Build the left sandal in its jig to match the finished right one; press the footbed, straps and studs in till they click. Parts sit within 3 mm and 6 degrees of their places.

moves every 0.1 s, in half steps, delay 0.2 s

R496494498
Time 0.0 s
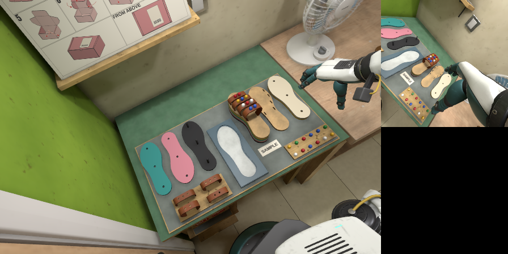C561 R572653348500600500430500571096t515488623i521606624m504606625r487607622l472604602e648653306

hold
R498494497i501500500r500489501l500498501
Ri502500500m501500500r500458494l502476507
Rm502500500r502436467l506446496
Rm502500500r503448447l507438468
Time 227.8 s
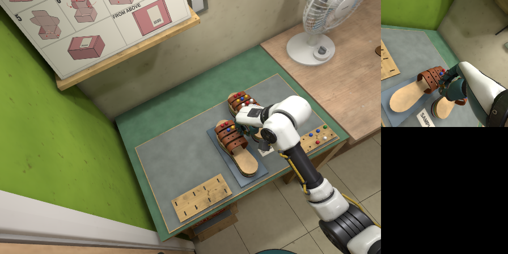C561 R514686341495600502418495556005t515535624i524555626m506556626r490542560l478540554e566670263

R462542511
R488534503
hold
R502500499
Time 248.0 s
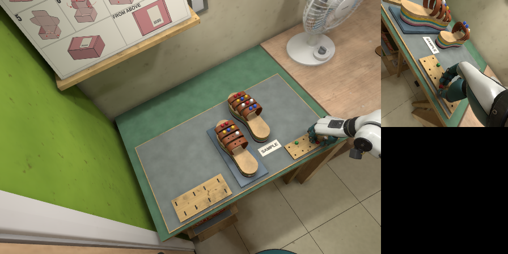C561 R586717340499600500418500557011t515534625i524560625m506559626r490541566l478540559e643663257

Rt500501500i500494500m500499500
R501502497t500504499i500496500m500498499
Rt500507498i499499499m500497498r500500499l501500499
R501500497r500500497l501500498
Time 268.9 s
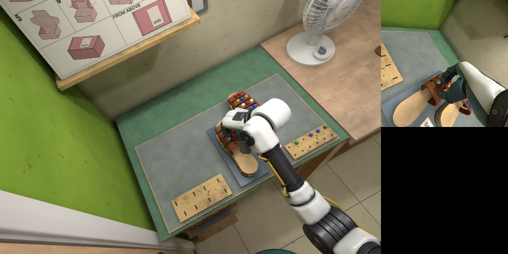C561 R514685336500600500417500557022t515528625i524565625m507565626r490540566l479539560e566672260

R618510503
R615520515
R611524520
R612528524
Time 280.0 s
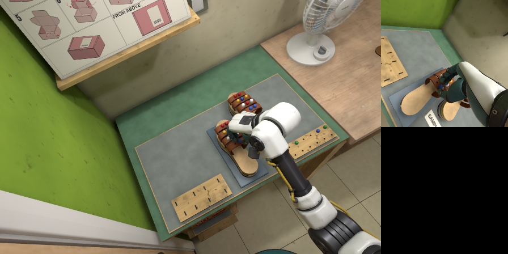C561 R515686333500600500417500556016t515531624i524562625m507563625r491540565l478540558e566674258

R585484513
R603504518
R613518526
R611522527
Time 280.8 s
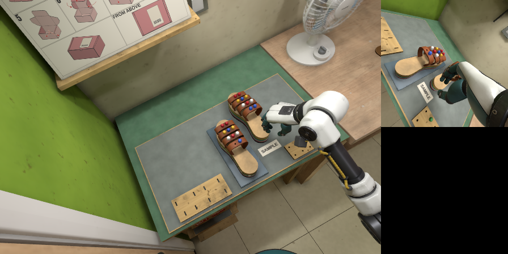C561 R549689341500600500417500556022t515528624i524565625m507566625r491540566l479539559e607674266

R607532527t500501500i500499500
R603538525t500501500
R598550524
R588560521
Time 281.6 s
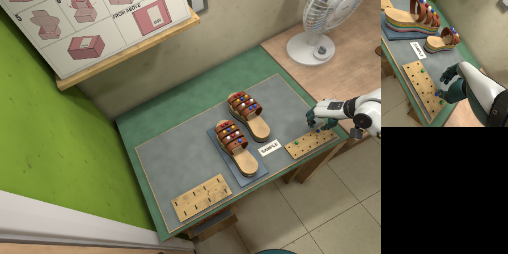C561 R587708351500600500417500556020t515529624i524564625m507565625r491540566l479539559e637661264

hold
hold
hold
R499510498
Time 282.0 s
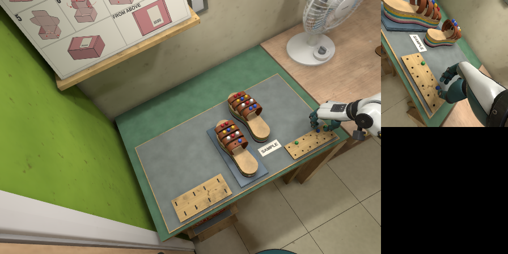C561 R589711351500600500417500556020t515529624i524564625m507565625r491540566l479539559e637661264

R499522498
R496528498
R496524498501500502500t500505500i500495500m500495500
R498518497
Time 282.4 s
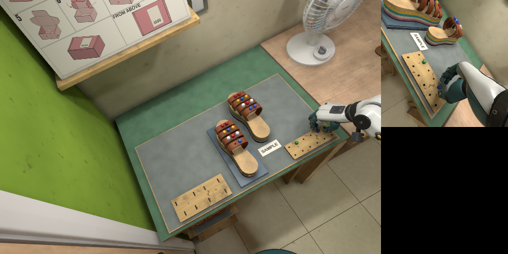C561 R589715351500600500417500556020t515529624i524564625m507565625r491540566l479539559e635663264

R499510498i500495500m500494500
Rt500504500i500495500m500494500
Rt500505500i500495500m500494500
R499502498i500495500m500494500
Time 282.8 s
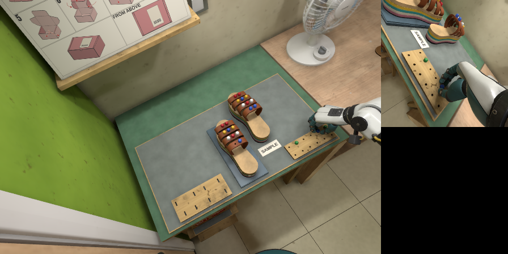C561 R589717351500600500417500556010t515533625i524558625m507558626r491540566l479539559e634664263

Rt500500499i499495500m500499499
Rt500505498i499499499m499497498
Rt500507498r500500498l500501498
R501494497t500507499
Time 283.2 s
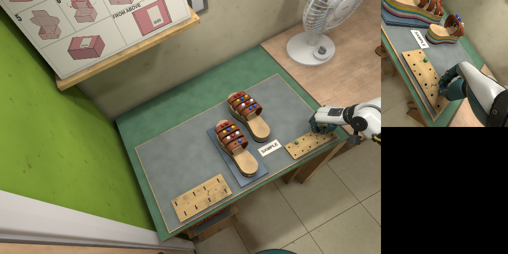C561 R589717351500600501417499556007t515533625i524553626m507556626r491540566l479539559e634664263

R499488498r500500497l500500498
R497484499t499505499i500499500r499501498l500500498
R497486499
R497492502503500505500
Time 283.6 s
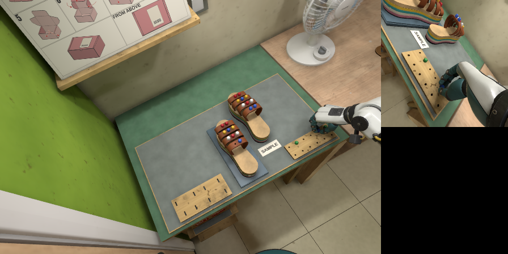C561 R589716352500600500417500556006t516535625i524555625m506556626r490540563l479539557e635664263

R496496505507500510500
R498504504506500508500
R500508500
R498508497
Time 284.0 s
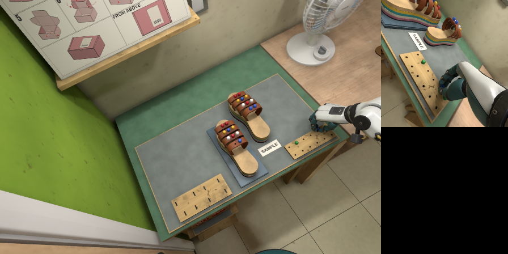C561 R589716353495600503417494556006t515535625i524555625m506557626r490541562l478540556e636663263

R498508497
hold
hold
hold
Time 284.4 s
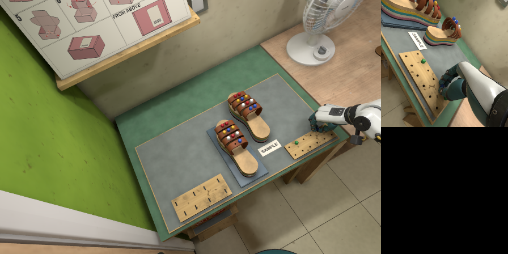C561 R588717353495600504418494556005t515535625i524554625m506556625r490541562l478540556e635664263

R495478496t500506498i499498499m500496499r500500499l501500499
R488450493i499497499r500501498
R469422489l500501498
R446410483r500501498
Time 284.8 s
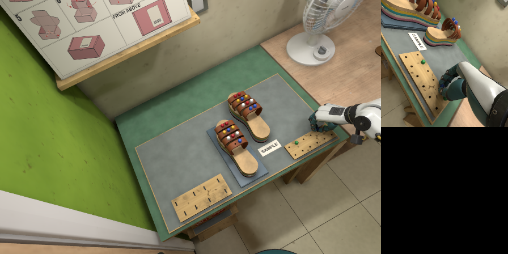C561 R588713353495600503418494556005t515535625i523554625m506556626r490541561l479540555e637662263

R421416475
R406430471i500498499
R397450468r500500499
R391460467
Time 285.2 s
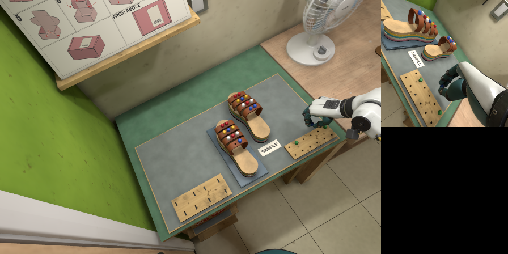C561 R574697348495600504418494556005t515535625i523554625m506556626r490542560l478541554e634663265

R390466465
R390468465
R390468465
R390468465
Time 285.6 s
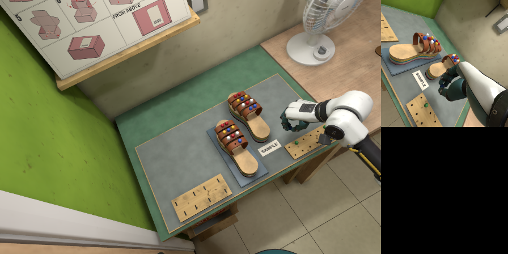C561 R552691342495600503418494556005t515535624i524554625m506556626r490542559l478541554e612674264

R390470465
R390476465
R390484465
R392492468
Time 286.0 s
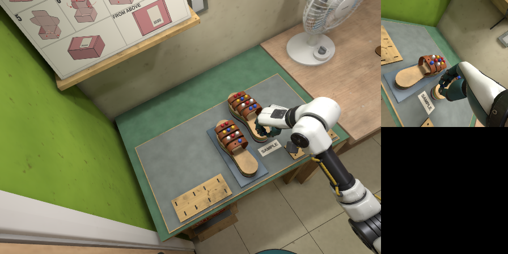C561 R533686336495600503418494556005t515535624i524554625m506556626r490542559l478541554e592678262

R410504476
R432512485
R466510492
R488502496
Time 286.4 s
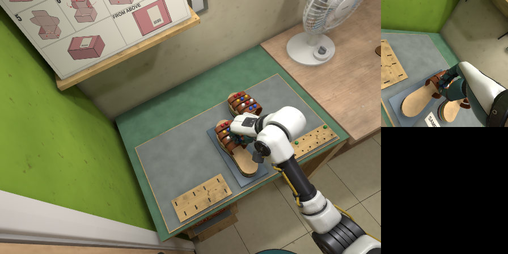C561 R513686331495600503418494556005t515535624i524554625m506556626r490542559l478541554e568676256

hold
hold
hold
hold
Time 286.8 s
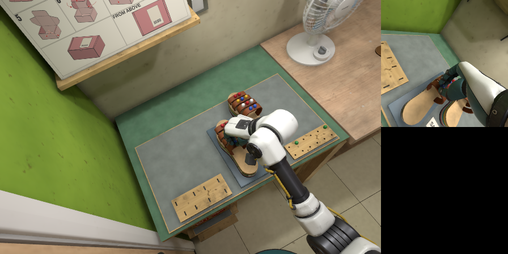C561 R510687331495600503418494556005t515535624i524554625m506556626r490542559l478541554e564676254

R499500496t499507498m500495498l501500499
R499502496t499508498r500500499
R499504496r500501499
R501502497r500501499
Rm500494497l500501499
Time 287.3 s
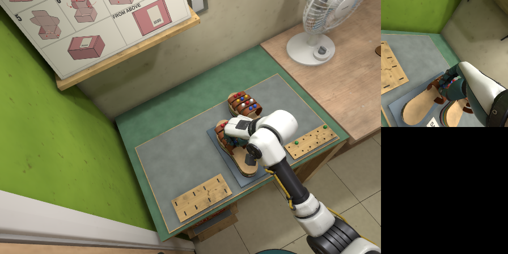C561 R510687331495600503418494556005t515535624i524554625m506556626r490542559l479541553e564676254

R502498499r500500499
R500498500
R497498499
R495496496
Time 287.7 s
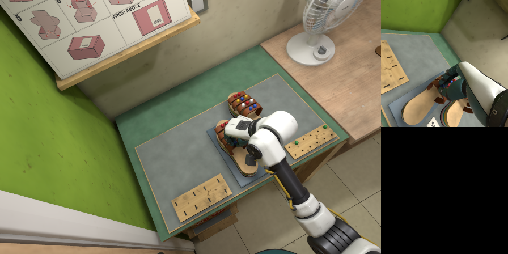C561 R510688331495600503418494556005t515535625i524554625m506556626r490542558l478542552e565676254

R496496493
R499498491
R502498492
R504498495
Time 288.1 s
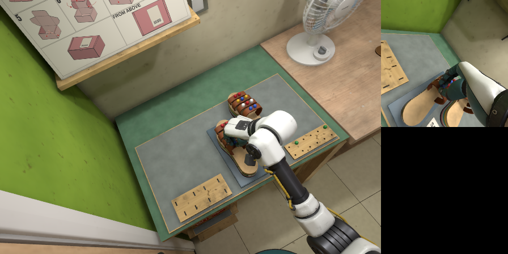C561 R510688331495600503418494556005t515535625i524554625m506556626r490542557l478542552e564676254

R503498498
R502498499
R499498498
hold
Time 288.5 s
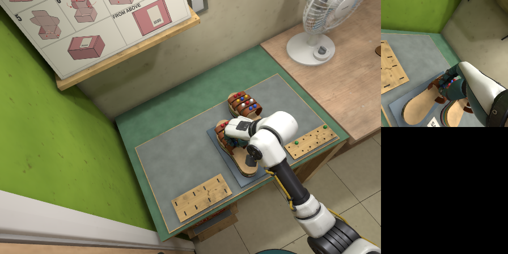C561 R510688331495600503418494556005t515535625i524554625m507556626r490542557l478542552e565677254

R498498497t500506498m500496498
Rt500502500i500499500m500499500
Rt500499500i500501500m500501500
R499496498t500497500i500504500m500503500
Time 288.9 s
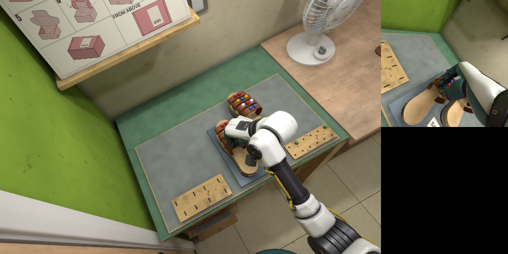C561 R510688331495600503418494556005t515535625i524554625m507556626r490542557l478542552e565676254

Rt500495500i500506500m500505500
R499488498497502495500t500496499i500507500m500506499r500499504l500499502
R498480497493502490500t500498500m500504500l501497503
R498480497t501500500m500501500l500499503
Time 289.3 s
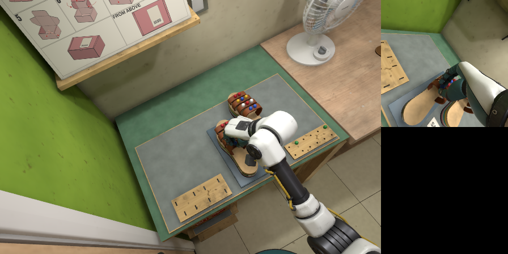C561 R510688331495600503417494556011t515532625i524557625m507559626r490542557l478542552e565676254

Rt501501500i500501501r500500502
Rr500500502l500500502
hold
Rr500500502l500500502
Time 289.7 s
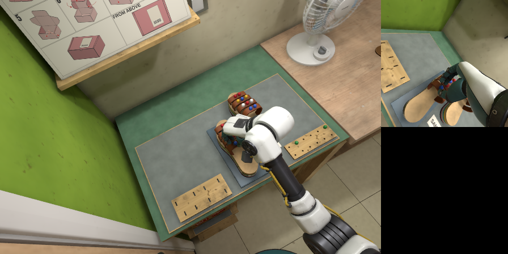C561 R510686331499600500418499557017t515531624i524562626m507562625r490541562l478540556e562674255

Rr500500502l500500502
Rr500500502
R501494497504500502500
R503488498508498509500r500499501l501500501
R506484498514498517500r500499501
R508482497516500523500
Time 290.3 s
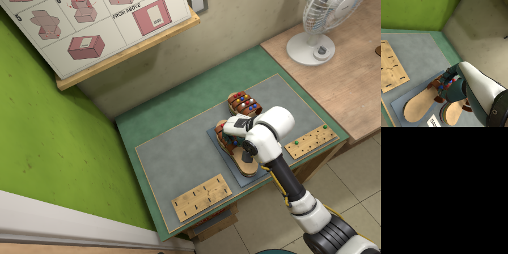C561 R510686331498600502418498557016t515531624i524562626m507562625r490541565l478539558e563675255

R507484496516500523500
R505486497513500520500
R502490496509498513500
hold
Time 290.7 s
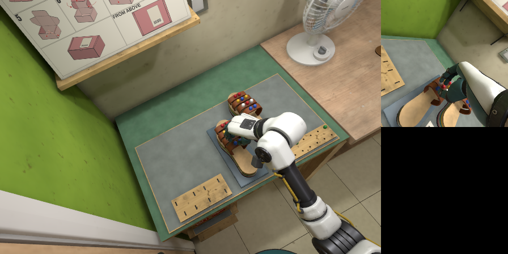C561 R511683331484598512419480555016t515531624i524562626m507562625r490540566l479539559e570680252

R499496498501500502500
hold
hold
Ri500501500
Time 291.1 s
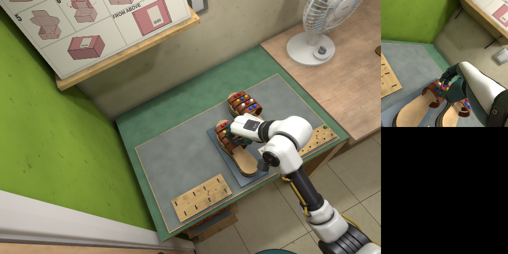C561 R511682331479597514420475554016t515531624i524562626m507562625r490540566l479539559e572681251

Rt514506500i501513501m500505502r500500501
Rt538523491i503542498m500528505r499500517l500498505
Rt548540477i503559487m500559499r496527549l497506529
Rt536553462i501563473m498572485r491578547l487539544
Rt505554456i499538477m498558477r493598517l478576525
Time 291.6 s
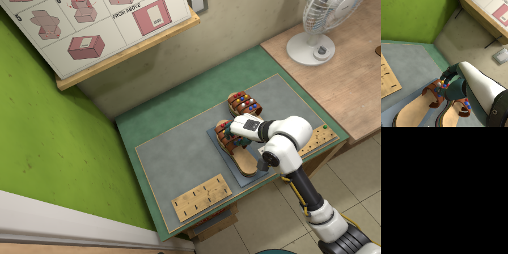C561 R511682331479597514420475554026t541543622i526589627m507579630r490539576l479538562e572681251

Rt492536470i499518487m498529482r496576487l483576498
Rt492515488i500506494m499511490l494539490
Rt497500501i497494506m499498501r500510492l500509493
Rt497486510i491463523m499463516r501483511l501494505
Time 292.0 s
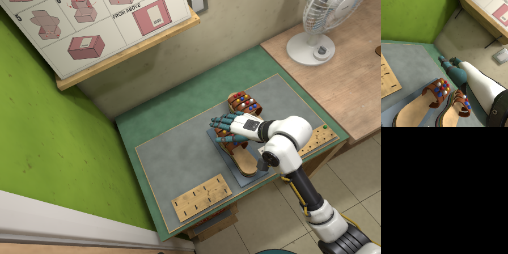C561 R511682331479597514420475554027t561601576i526639602m505646610r482636606l459614593e572681251

Rt488472513i491430527m500414504r504429514l506464512
Rt477460507i495419514m502406469r507403481l515431493
Rt469457496i499446502m502437450r506424454l517432466
Rt476471492r504468452l507460459
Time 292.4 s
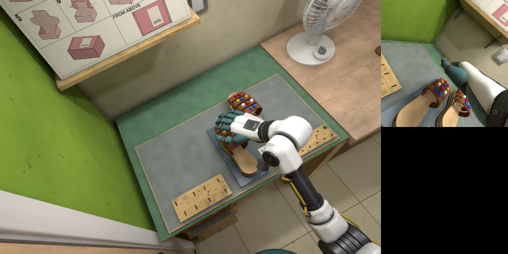C561 R511682331479597514420475554000t551583588i517591628m504584623r485594620l464594603e572681251

Rt485483494i500494499l505491472
Rt494495496i500497499m500499496r500500492
R501498497t497496499i500496499r500500497l501501496
R498506497t498497499
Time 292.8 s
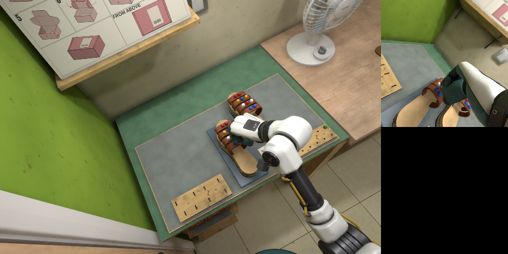C561 R511682331479597514420475554000t523548581i517552626m506544576r490540569l477538562e572681251

R498514497501500502500i500497499
R498518497i500498500
R499514498
R499510498
